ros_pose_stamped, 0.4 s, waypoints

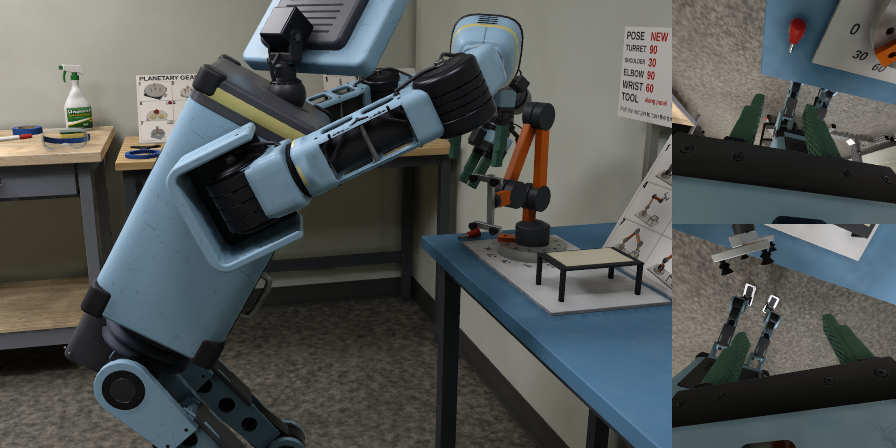R 465 -24 248, -9 -4 -99, 63 -78 -2, 86. L 531 308 130, -47 -7 -88, 16 -99 0, 45. Base. Camera 152 -1373 500, 4 96 -27, 100 -5 -1
right_pose: {position: {x: 0.4650, y: -0.0240, z: 0.2479}, orientation: {x: 0.941, y: 0.334, z: -0.051, w: 0.005}}
right_gripper: {position: 0.0856}
left_pose: {position: {x: 0.5305, y: 0.3084, z: 0.1305}, orientation: {x: 0.967, y: 0.076, z: -0.244, w: 0.019}}
left_gripper: {position: 0.0453}
base: {forward: 0.0000, left: 0.0000, turn_left: 0.000}

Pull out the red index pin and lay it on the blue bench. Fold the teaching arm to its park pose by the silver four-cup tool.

left_pose: {position: {x: 0.5316, y: 0.3064, z: 0.1305}, orientation: {x: 0.966, y: 0.076, z: -0.245, w: 0.020}}
